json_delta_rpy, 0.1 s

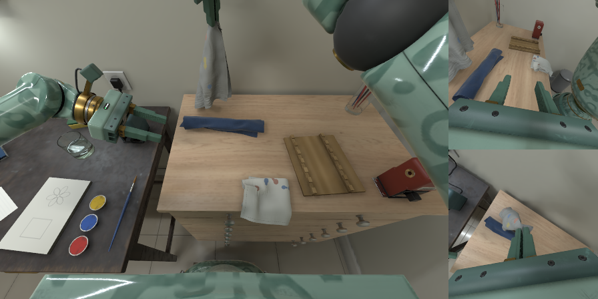R 648 28 1139, 42 0 -91, 65 -70 30, 2. L 445 159 982, 0 -91 -42, -100 0 -1, 49. Base. Head 0 55. Camera 173 1 1281, 57 0 -82, 0 -100 0

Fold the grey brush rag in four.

{"right": {"position": {"x": -3.0, "y": -0.9, "z": 11.1}, "rotation": {"roll": -1.1, "pitch": -0.1, "yaw": 1.7}, "grip": 0.03}}
